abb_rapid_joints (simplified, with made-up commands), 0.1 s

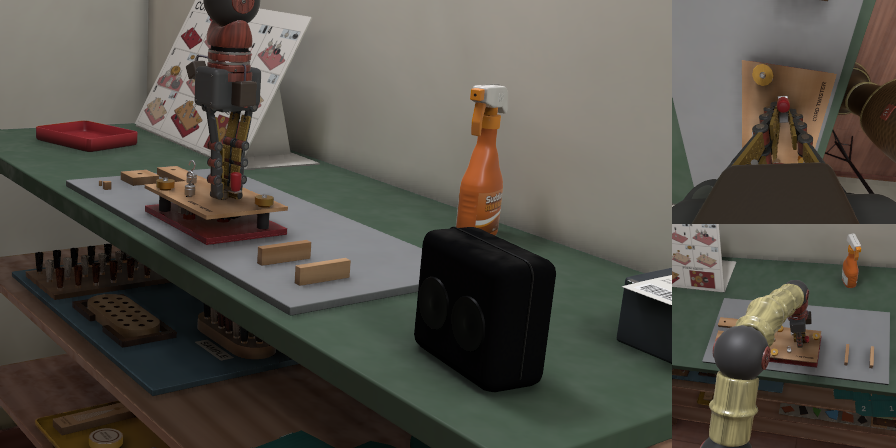R joints -4 11 29 88 0 52 74, 597 37 81, 0 0 -100, -94 -34 0, 14. Torso joints 294. Base. Camera 68 -1362 435, 44 86 -26, 89 -44 7
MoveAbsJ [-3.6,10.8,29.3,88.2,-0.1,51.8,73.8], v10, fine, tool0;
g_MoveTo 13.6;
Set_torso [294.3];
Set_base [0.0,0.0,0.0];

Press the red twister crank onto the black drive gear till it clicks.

MoveAbsJ [-3.7,10.7,29.5,88.5,-0.1,51.5,73.8], v30, fine, tool0;
g_MoveTo 0.0;
Set_base [0.2,0.0,0.0];
